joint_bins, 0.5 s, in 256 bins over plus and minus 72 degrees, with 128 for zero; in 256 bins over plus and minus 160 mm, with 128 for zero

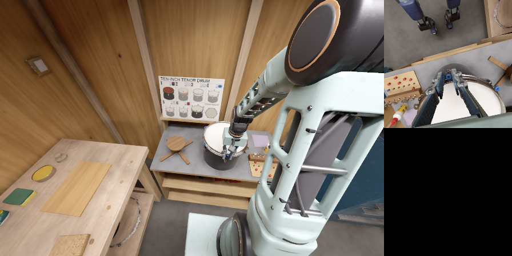R joints 3 18 2 129 -1 33 1, 392 -4 220, 0 0 -100, 1 100 0, 22. Torso joints 430. Base. Camera 0 144 808, 70 7 -71, 11 -99 0

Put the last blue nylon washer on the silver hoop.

138 122 127 123 129 139 111 40 128 128 128 128
